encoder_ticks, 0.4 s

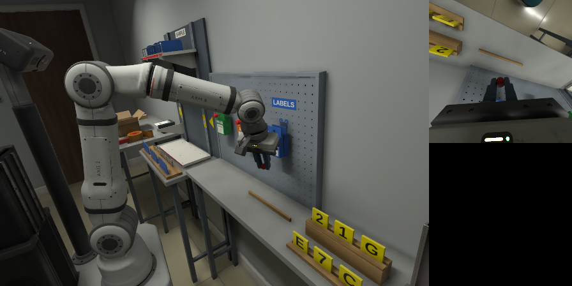R joints 14 4 109 20 55 -58, 530 -48 199, 28 22 -93, -57 82 2, 16. Torso joints 330. Base. Camera 170 -624 543, 32 88 -35, 92 -38 -13
2203,2089,3292,2277,2678,1386,16,330,0,0,2048

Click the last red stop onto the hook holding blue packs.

2087,2045,3203,2131,2670,1856,0,330,0,0,2048
